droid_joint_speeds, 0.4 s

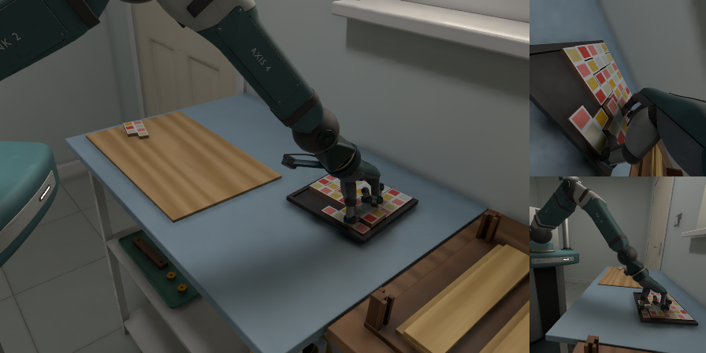R joints -23 52 88 -2 -30, 679 261 22, 24 -23 -94, 68 73 0, 27, tips 17 19 107, 16 77 108, 7 45 62. Torso joints 594. Base. Camera 505 -426 518, -3 86 -52, 100 5 2

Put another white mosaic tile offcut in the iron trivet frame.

[0.00, 0.01, -0.01, -0.01, 0.00, 0.86, 0.001, -0.025, 0.007, -0.004, 0.026, 0.009, 0.000, 0.000, 0.000, 0.000, 0.000, 0.000, 0.000]
